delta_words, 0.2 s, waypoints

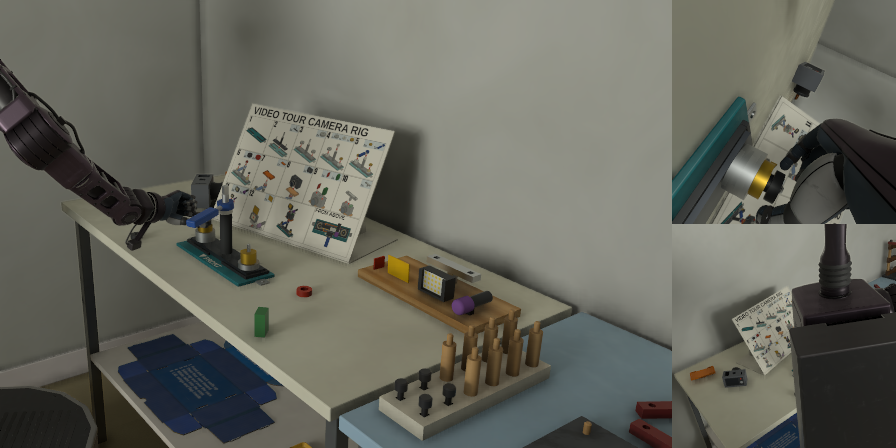R -279 573 1571, 92 34 19, -20 0 98, 25, tips 12 13 104, 12 65 105, 5 36 62, -8 34 55, -18 32 50. Base. Camera 636, 1 34 94, 100 -3 0

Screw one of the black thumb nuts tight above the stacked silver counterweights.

R near 2 ccw 6 open 1t500500500i500500500m500500500r500500499l500500500 B500500500
